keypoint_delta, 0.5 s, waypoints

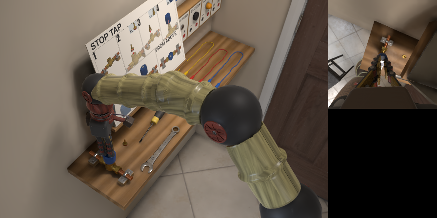R -154 920 659, 0 100 2, 18 -2 98, 8. Camera 1040, 2 74 67, 100 -3 0

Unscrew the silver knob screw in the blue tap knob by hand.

R500500500523500512477500488
